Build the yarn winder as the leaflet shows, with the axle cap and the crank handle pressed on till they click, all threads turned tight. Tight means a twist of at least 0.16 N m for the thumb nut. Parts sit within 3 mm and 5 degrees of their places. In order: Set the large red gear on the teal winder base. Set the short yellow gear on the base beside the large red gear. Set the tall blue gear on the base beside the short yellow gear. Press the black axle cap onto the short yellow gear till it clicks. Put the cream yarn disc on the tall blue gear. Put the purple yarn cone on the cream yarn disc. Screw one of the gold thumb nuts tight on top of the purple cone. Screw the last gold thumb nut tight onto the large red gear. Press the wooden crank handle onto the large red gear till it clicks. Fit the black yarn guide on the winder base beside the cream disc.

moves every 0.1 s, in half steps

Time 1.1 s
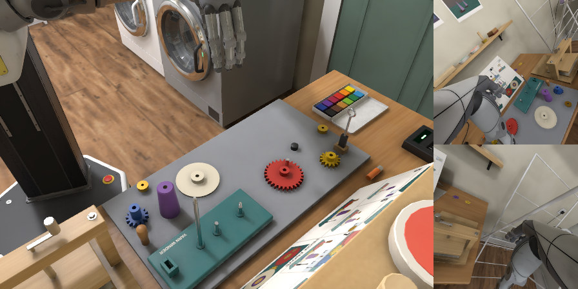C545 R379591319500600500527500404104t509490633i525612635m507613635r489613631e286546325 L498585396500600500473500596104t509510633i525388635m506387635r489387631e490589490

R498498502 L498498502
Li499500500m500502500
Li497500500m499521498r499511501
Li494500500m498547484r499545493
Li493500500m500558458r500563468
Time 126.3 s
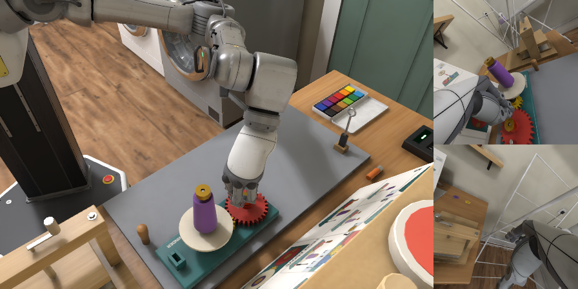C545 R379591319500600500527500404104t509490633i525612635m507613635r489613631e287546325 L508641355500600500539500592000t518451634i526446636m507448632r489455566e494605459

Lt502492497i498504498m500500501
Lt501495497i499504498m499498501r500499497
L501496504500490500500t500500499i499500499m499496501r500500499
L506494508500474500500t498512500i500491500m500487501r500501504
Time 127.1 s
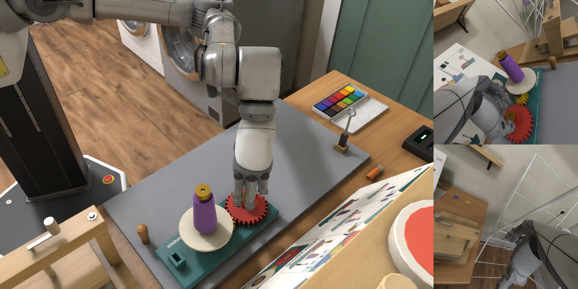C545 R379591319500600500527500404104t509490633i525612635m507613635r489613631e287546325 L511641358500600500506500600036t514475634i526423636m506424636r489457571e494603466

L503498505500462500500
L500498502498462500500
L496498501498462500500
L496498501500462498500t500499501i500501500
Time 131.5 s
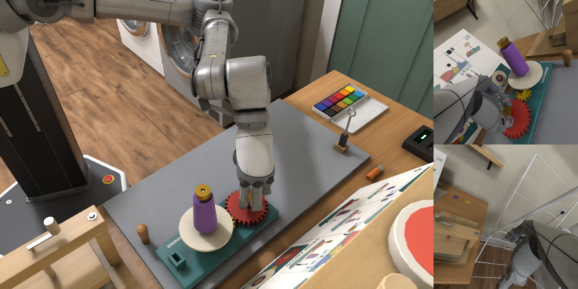C545 R379591319500600500527500404104t509490633i525612635m507613635r489613631e286546325 L512646358501600500490500600015t516465633i526433636m506436634r489453561e494603469

L492496500500540502500t502470488
L489496502500540500500t502470487i496520492m501510495
L489496504502540500500t502470487m501508496
L487496503502530502500t502470488i495521492m501507497
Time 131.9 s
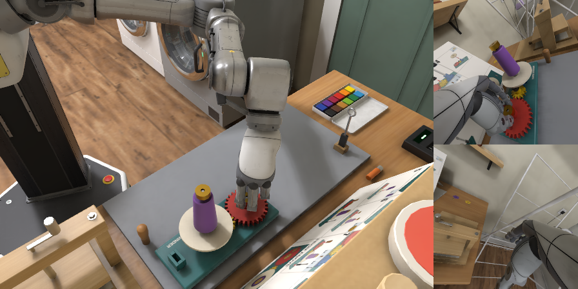C545 R379591319500600500527500404104t509490633i525612635m507613635r489613631e286546325 L513646358501600500522500598013t516464633i527432636m506439633r489453561e494602466

Lt502471488i495522491m501506497
Lt503470487i497519493m500508495
Lt503470487
Lt503471487
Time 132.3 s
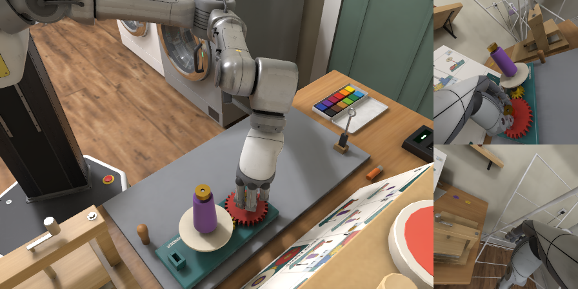C545 R379591319500600500527500404104t509490633i525612635m507613635r489613631e286546325 L513646358500600499527501596012t516464633i527432636m505440633r489453561e495602465

Lt503471487
Lt502474490i497517494m501507496
L491496504t501488496i498508498m501503498
L496498501t500501500i499500500m499500500
L498498502i500499500m500499500
L498496502t500501500m500499500
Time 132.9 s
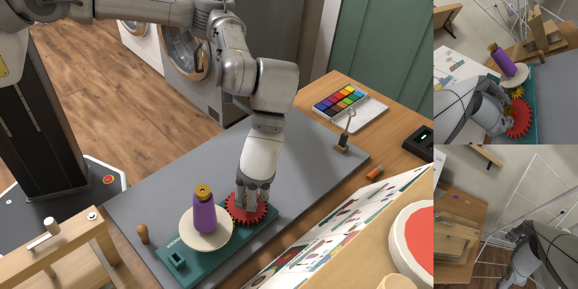C545 R379591319500600500527500404104t509490633i525612635m507613635r489613631e286546325 L513646358500600499527501596015t516466633i526430636m505440633r489453561e495602464

L498490502m500498500
L498478502t500501500i500499500m500498500
L497470503t499505500i500495499m500492500r500501502
L497468503t498510500i499492499m501486501r500502505
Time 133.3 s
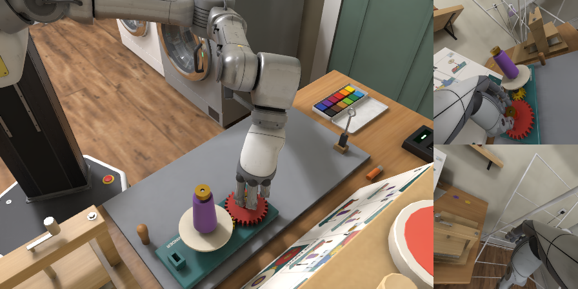C545 R379591319500600500527500404104t509490633i525612635m507613635r489613631e286546325 L513643358500600500528500596020t516468633i527428636m505436633r489454561e495600464

L498476502t498511501i499491500m501484502r500501506
Lt498511501i499490500m501486502r500501506
Lt499508500m501490501r500501505
Lt499505500r500501504
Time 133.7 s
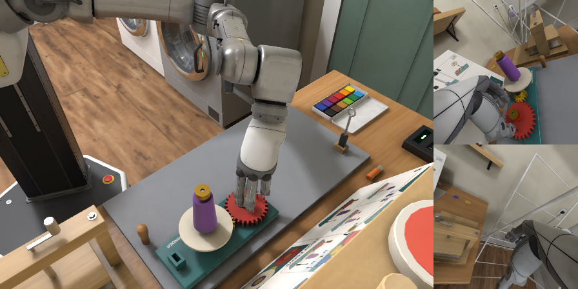C545 R379591319500600500527500404104t509490633i525612635m507613635r489613631e287546325 L513640358500600500528500596046t514480634i526417636m506419635r489455568e495599464

hold
hold
Lt500502501i500498501m500502499
Lt499508501i498490502m499516492
Lt497517501i495481501m499531475
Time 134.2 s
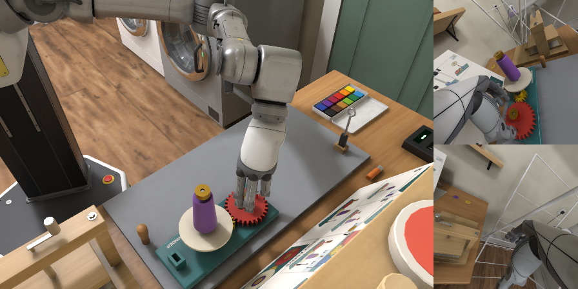C545 R379591319500600500527500404104t509490633i525612635m507613635r489613631e287546325 L513640358500600500528500596054t512486635i525411637m506420633r489456571e495599464

Lt497521499i494481499m500533458r500500501
Lt497518498i493484497m501520455
Lm501506473
Lm501501489
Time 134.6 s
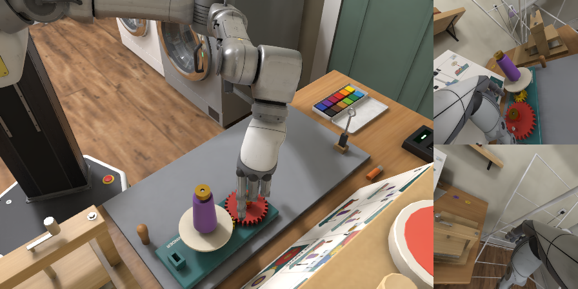C545 R379591319500600500527500404104t509490633i525612635m507613635r489613631e287546325 L513640358500600500528500596070t509508634i518390635m506453586r489456571e495599464

Lm500500497
Lt500501500
L495496503t501497501i500505501m500500499
L490490508500496498500t501493501i500508501
L482482516500492498500t502490501i500511501
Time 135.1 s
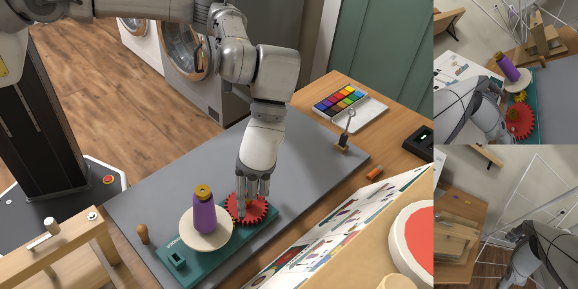C545 R379591319500600500527500404104t509490633i525612635m507613635r489613631e287546325 L513640358500600500527500596070t509508634i517392635m506453580r489456572e495598465

L467480529500488500500t502490500i500510500
L452482538500486500500t502491500i500510500
L444488541500486500500t502491500i500510500
L441490536500486500500t502491500i500511500e490500545
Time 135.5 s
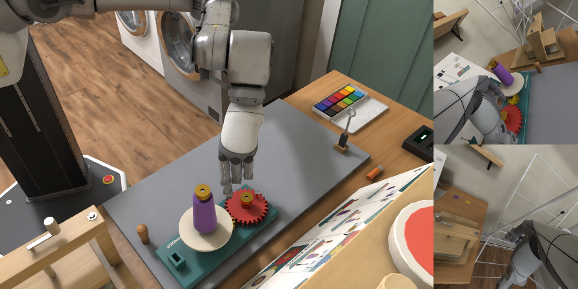C545 R379591319500600500527500404104t509490633i525612635m507613635r489613631e287546325 L504636365501600500517500599048t511494634i517407636m507453580r489456572e494594475

L438492529500486502500t502491500i500511500
L433494524500488502500t502491500i500511500
L431496515500488500500t502491500i500505500
L430496509500486500500t502492500i500505500
